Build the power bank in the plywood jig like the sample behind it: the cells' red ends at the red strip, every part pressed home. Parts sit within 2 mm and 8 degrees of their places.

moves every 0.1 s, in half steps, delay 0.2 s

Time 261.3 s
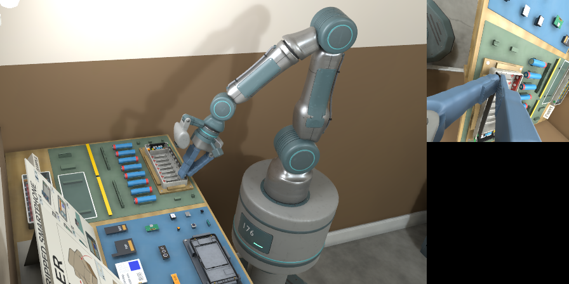C533 R504729551462590480416457467000e598607576

hold
R504500502498500499500
R501502503494500498500
R501502503
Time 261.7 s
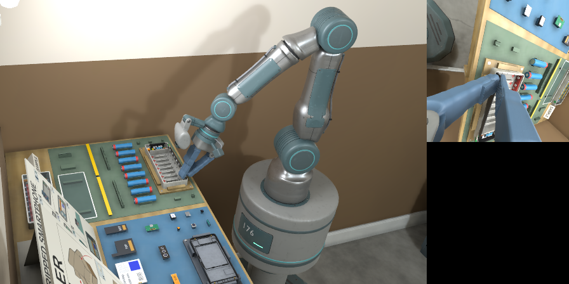C533 R504729551462590480416457467000e598607576

hold
R504498502
R501498503
R500498504
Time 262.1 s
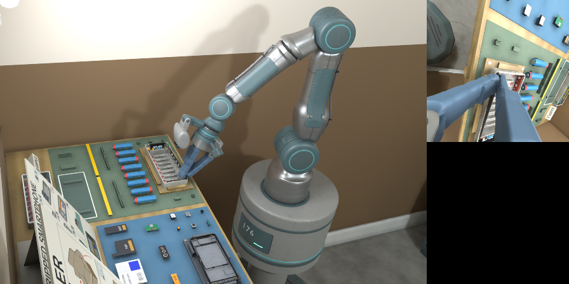C533 R504730551463590478415457468000e597607576

R500498504
R500498504
hold
hold
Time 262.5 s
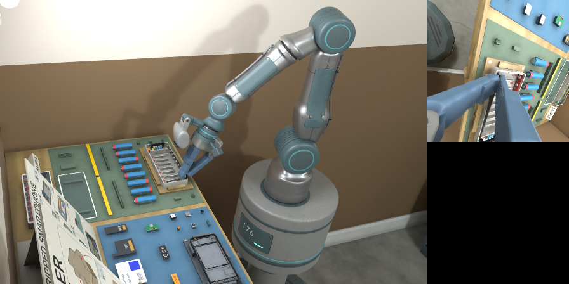C533 R504730552463590477415457468000e597607576

R502498501500500500510
R502498501500500500507
hold
hold
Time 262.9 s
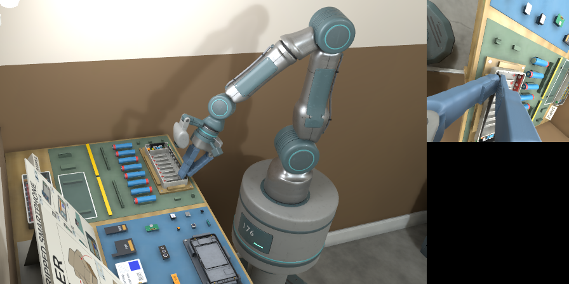C533 R504730552463590478415457469007e597607576

hold
hold
R502488501
R502474501
